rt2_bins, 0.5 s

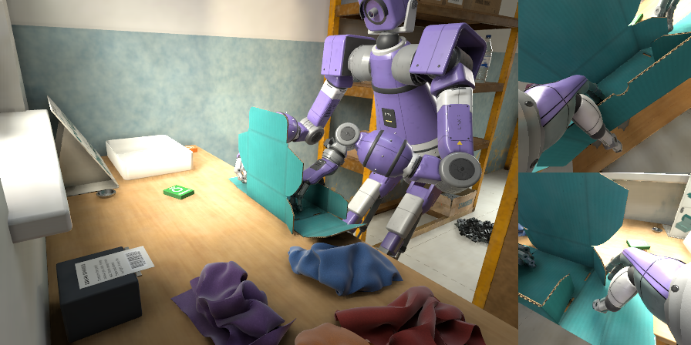R 489 -154 775, -2 50 -87, 100 6 0, 54, tips 15 13 124, 21 83 126, 4 81 125, -13 81 122. L 443 66 755, 2 0 -100, -99 10 -2, 91, tips 15 9 124, 21 -96 125, 3 -98 124, -13 -89 121. Base. Camera 1041 740 1155, -50 -80 -33, -85 53 2

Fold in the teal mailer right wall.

0 120 179 127 130 104 114 115 128 128 128 128 128 127 128 128 128 128 128 128 128 128 128 128 128 128 21 128 128 128 128 128 128 128 128 128 128 128 128 128 128 128
